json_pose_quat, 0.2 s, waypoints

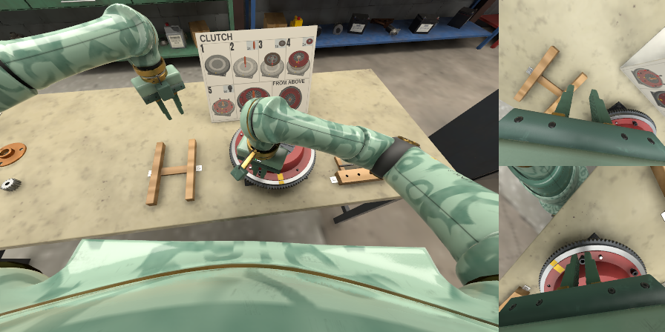R 347 -23 101, 1 0 -100, 38 93 0, 12. L 522 245 159, 1 0 -100, 62 -79 1, 30. Base. Camera 128 2 529, 49 1 -87, 2 -100 0
{"right": {"position": [0.347, -0.023, 0.101], "rotation": [0.004, 0.191, 0.982, 0.002], "gripper": 0.012}, "left": {"position": [0.522, 0.245, 0.159], "rotation": [0.002, 0.945, 0.327, 0.003], "gripper": 0.030}, "base": [0.000, 0.000, 0.000]}

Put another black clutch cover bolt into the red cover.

{"right": {"position": [0.350, -0.024, 0.098], "rotation": [0.002, 0.196, 0.981, 0.001], "gripper": 0.000}, "left": {"position": [0.521, 0.244, 0.159], "rotation": [0.003, 0.945, 0.326, 0.003]}}
